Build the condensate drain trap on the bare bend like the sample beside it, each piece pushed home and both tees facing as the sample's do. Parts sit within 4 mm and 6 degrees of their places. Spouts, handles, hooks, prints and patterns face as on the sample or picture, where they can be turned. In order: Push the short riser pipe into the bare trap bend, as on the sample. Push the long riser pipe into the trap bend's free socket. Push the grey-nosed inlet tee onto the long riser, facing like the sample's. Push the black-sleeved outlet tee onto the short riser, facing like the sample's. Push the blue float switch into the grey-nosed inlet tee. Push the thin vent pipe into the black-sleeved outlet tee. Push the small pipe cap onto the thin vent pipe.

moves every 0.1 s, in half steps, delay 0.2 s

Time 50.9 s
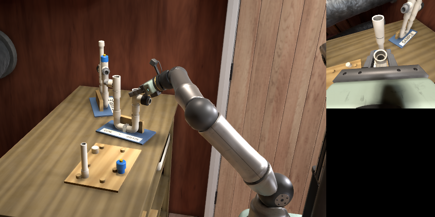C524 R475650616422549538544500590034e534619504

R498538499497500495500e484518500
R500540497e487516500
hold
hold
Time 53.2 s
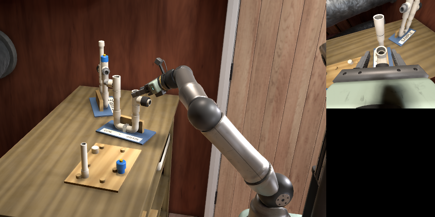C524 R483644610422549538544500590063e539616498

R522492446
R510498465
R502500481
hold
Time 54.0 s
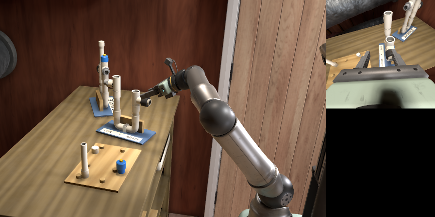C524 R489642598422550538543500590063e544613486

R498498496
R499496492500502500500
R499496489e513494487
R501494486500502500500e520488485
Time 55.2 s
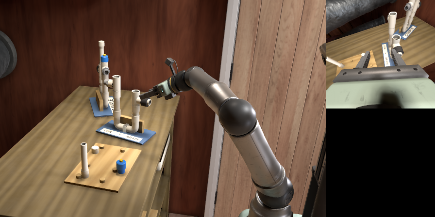C524 R490639588423549542549503587063e556608476

R505502471497504500500e557480486
R505506471497504500500e559480490
R505510471496506502500e561480494
R504512472496506502500e560480502
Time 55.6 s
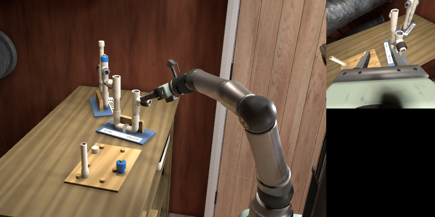C524 R491639581425549544553506585063e571602472

R503518474496504499500e558480508
R503522474496504499500e557482515
R501526473496504499500e555482518
R498530473e550484524
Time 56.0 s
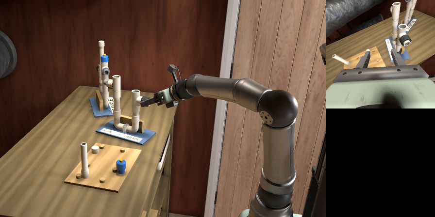C524 R492642575426550545556508583063e581599473

R495534473498502499500e545484530
R491536473497500498500e541486535
R490538471e534488537
R488542470500500497500e527490540
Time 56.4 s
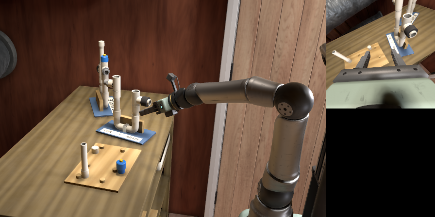C524 R491649569427551545557510581063e592595478

R486542466500498497500e522490540
R485544465500496497500e515492540
R485544465502496497500
R483542464504496498500
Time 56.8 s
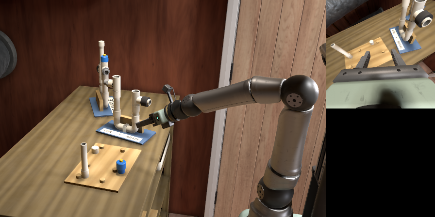C524 R488658562427553544556509582063e599592487

R483540461504494498500
R484540459504492498500
R484536459503492500500
R485534460503494500500
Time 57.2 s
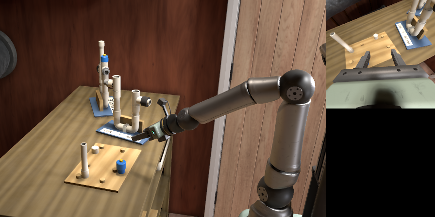C524 R484669552426553542552505585063e599591498

R485530460503494500500
R487528462503492500500
R487526464504492501500
R490524467504494501500
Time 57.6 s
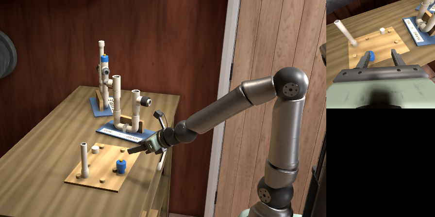C524 R481676544424552539548503588063e596591502

R492520471503494500500
R493516474503494500500
R495512478502494501500
R497510485
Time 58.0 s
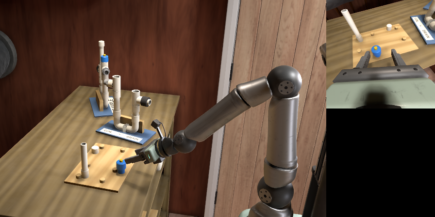C524 R479681537422551537543501590063e593591506

R497508490500498500500
R498504493
hold
hold
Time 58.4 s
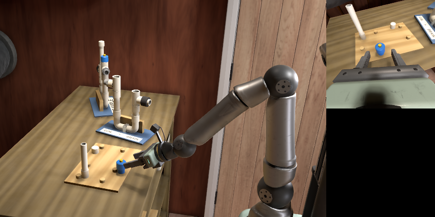C524 R479682534421550536542500591063e591592507

R487508507501500498500
R473516514
R461524520
R457526519500498500500
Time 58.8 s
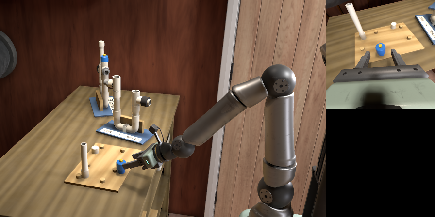C524 R477683535422551536542500591063e590592509

R462524519
R474518513
R485510506
R492506504500500500460
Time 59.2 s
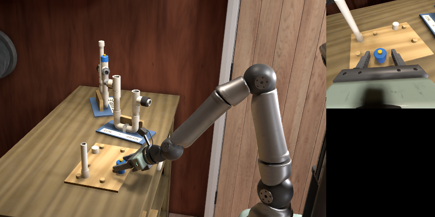C524 R468689539422551535541500591063e580595520

R496502502500500500460
R496500502500500500460
R497500500500500500490
R500500500500500500490
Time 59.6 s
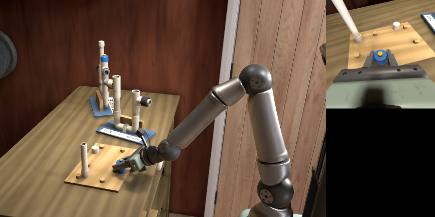C524 R466690540422551535541500591035e577596523

R500500500500500500490
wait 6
R500490500
R500478500
R501458506
R502442517
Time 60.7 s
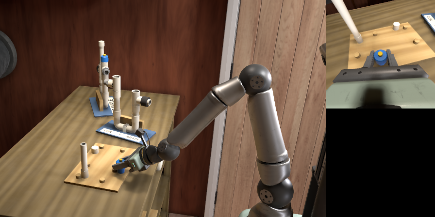C524 R466688540422551535541500591035e578596521

R505426539
R507420562500498500500
R510422574
R509428579500498500500
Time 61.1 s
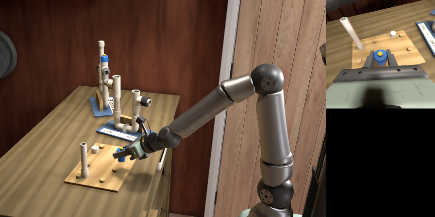C524 R467677544422551536541499591035e585593515

R506434576502498501500
R504440572502498501500
R500442574500498500500
R495438583500498500500
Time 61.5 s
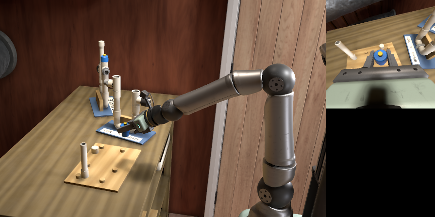C524 R469660561421551534539499592035e591592511

R492438588
R488438590500498500500e471508530
R480440589
R474440587502498501500
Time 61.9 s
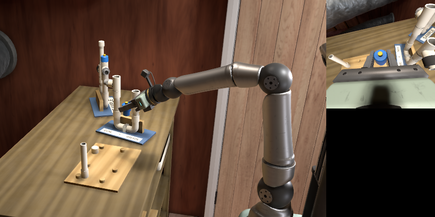C524 R467645582420551533537499593035e587593517

R475444590502498501500
R470446589
R469448590502498501500
R468450592
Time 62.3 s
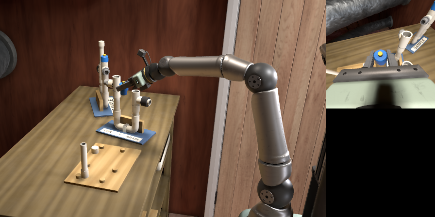C524 R463634599420551531536499593035e580596525

R472462587500498503500
R473480573
R483496550
R491508524
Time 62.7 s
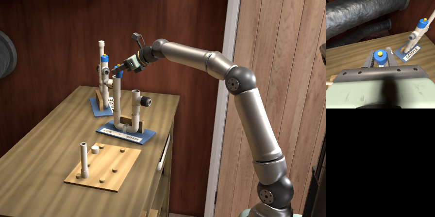C524 R455623621419551530534499594035e566608543

R498508506
R499504502
R500500500
hold
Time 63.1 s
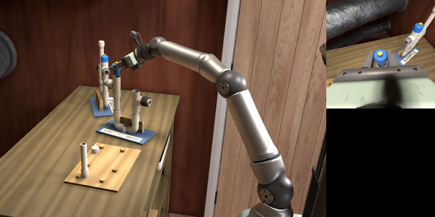C524 R453625626419550530534499594035e564610546

hold
R500504500
R501510498
R501514498498500499500
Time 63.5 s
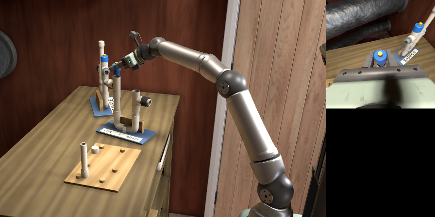C524 R453625626419550530534499594035e564610546

R500516500
R500522500
R500526500
R500526500
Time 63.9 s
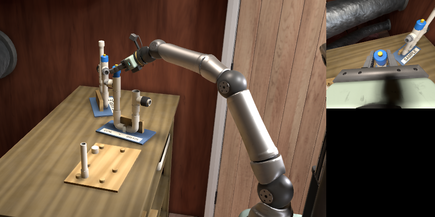C524 R453629626419551529534500594035e565609546

R500528500500500497500
R502534501
R500544500498500493500
R499548502
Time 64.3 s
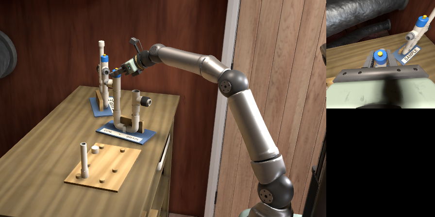C524 R453631626418549530534499594035e566609545

R500548503
R500548503495498491500
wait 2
R499530502495500493500
R499514502497500495500
R500504503498498496500
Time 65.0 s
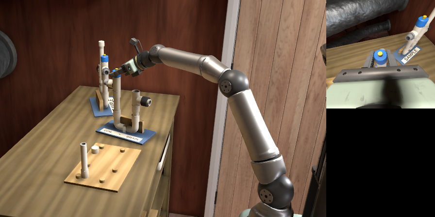C524 R453631626418549530534499594035e565609545

R502496501500500500500
hold
hold
R502494501500500500522
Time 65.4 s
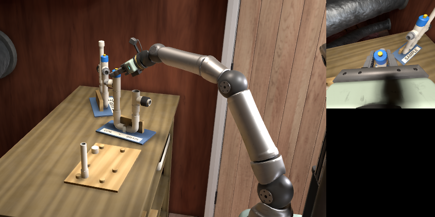C524 R453631626419551530534500594035e565609545

hold
hold
hold
hold
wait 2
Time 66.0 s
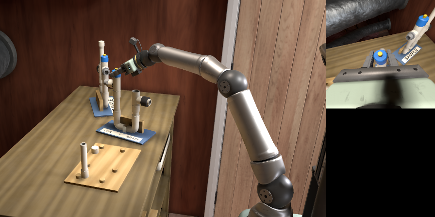C524 R453630626419550530534499594057e565609546

hold
hold
hold
R511494496
R526486487
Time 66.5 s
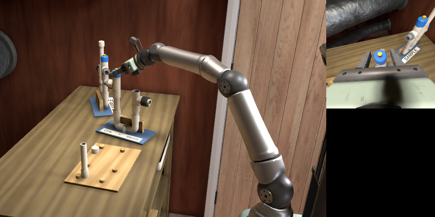C524 R453631626419550530534499594057e565609546

R546474470
R556466452500500500491
R546472426
R528488407
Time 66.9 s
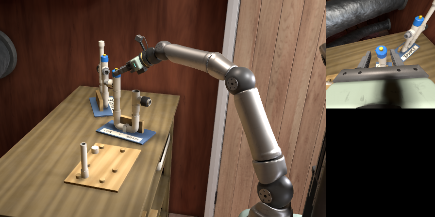C524 R462625620419550530534499594055e573602538

R507504398500498497500
R492516394499496494500
R479526394496494492500
R476530395496492489500
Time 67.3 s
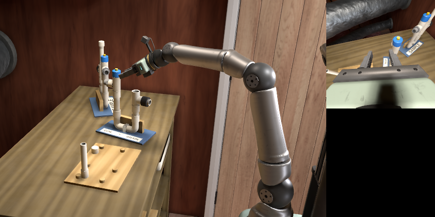C524 R465625598419552529533499594048e582595523

R477538397497490488500
R477544400496490486500
R479548401496490486500
R477552403496490486500
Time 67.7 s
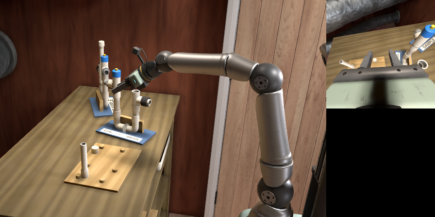C524 R460633575422559522526499596048e584594517

R479556404496490486500
R479560407497490488500
R480562410497490488500
R477566413497492490500
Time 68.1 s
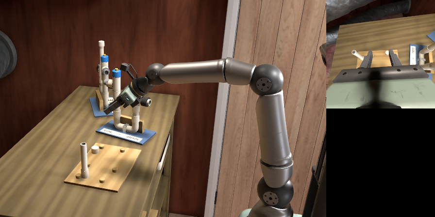C524 R456646553427567515519499598048e582594513

R475568416497496495500
R472566422
R470562438
R469554455
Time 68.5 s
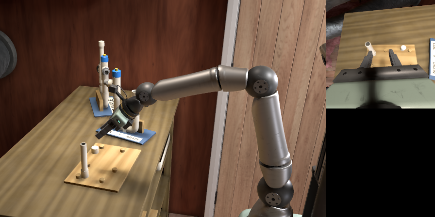C524 R450661534430571511515500599048e577595512

R476536476
R485520493
R493508499
hold
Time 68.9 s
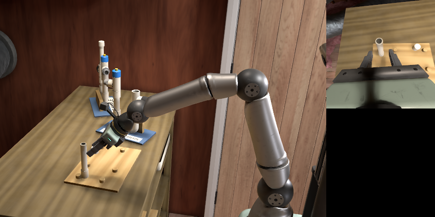C524 R445669528430571511515500599048e571596511

hold
hold
R490510503
R479520504
R471530505
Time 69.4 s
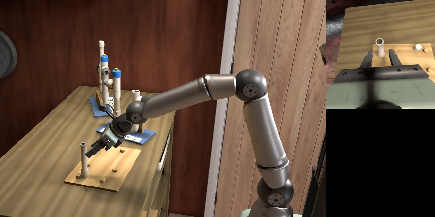C524 R444670528430571511515500599048e569597511

R468532505
R471530505
R479522504
R488512503
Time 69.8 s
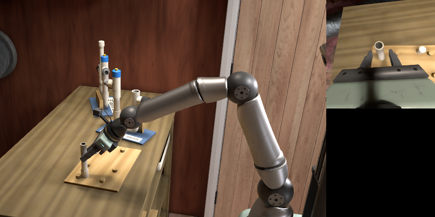C524 R438677529430571511515500599048e561601512

R493508499500500500460
R496504499500500500460
R497502500500500500460
R500502500500500500480
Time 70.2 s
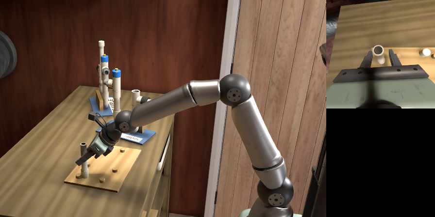C524 R435679530430571511515500599030e559602513

R500502500
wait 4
R500492500
R500480500
R502458504
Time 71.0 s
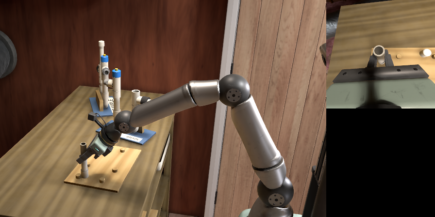C524 R435679530430571511515500599020e559602513

R504440511
R515424530
R524418550
R532420566
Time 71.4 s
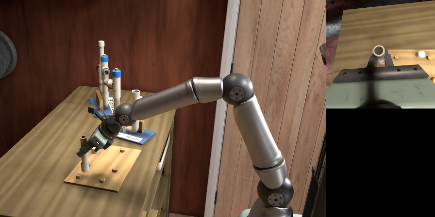C524 R436671531430571511515500599020e562601513

R536432574
R538438581
R540442585500502500500
R541450586
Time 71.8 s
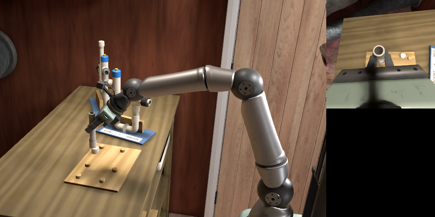C524 R443652547430571511515500599020e572597518

R543454588500502500500
R543454590
R543456590500502500500
R542460592
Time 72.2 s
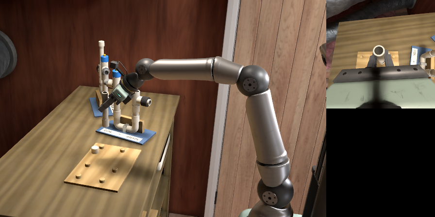C524 R453641566431571511516500599020e576597522

R543460590500502500500
R544462593500504500500
R544464593
R545466594
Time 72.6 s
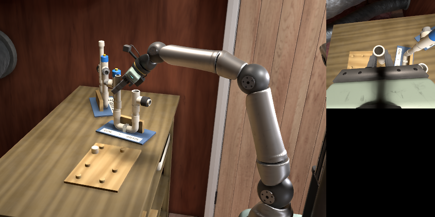C524 R462631587431571512518500598020e576598529

R545472592502502501500
R538484581
R530496565500502500500
R519506541
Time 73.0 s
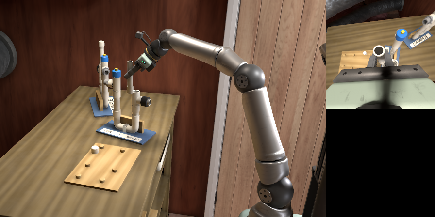C524 R472624607431571514519500598020e575601538

R508510516
hold
R500502500
hold
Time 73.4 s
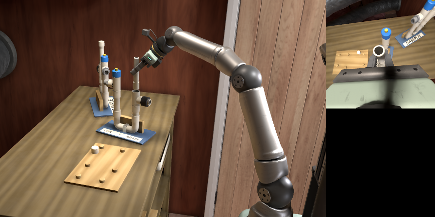C524 R475626615431571514520500598020e575603541

hold
R500506497
R500512497
R500516500
R500520500
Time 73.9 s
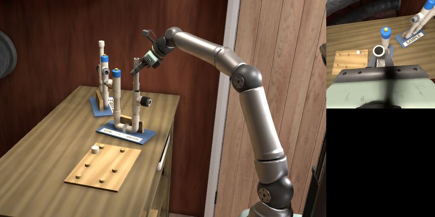C524 R475627615431571514520500598020e575602541

R500524500
R500524500
R500528500
R500530500500500497500
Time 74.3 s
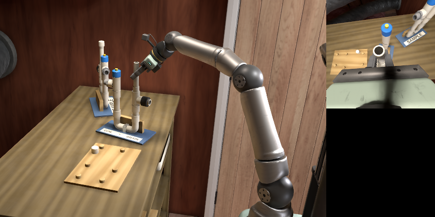C524 R475631615431571514520500598020e576602540

R500538500497500495500
R499548502
R499550502
hold
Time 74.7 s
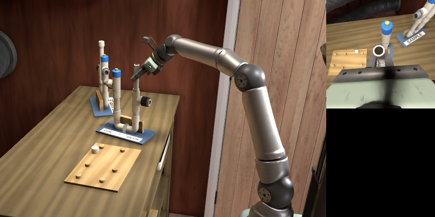C524 R475632614430570515520499598020e577601539

hold
R498532503495500493500
R498514503497500495500
R499504502
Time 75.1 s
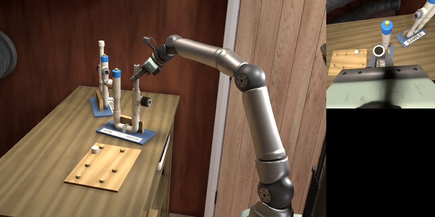C524 R475633614430570515520499598020e577602540

R499496502498500499500
hold
hold
R503494500500500500521
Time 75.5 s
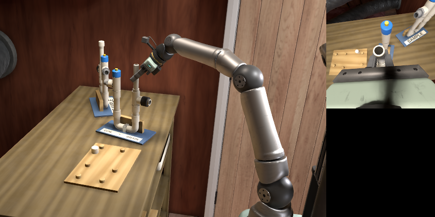C524 R475633615431571514520500598020e576602540

hold
hold
hold
hold
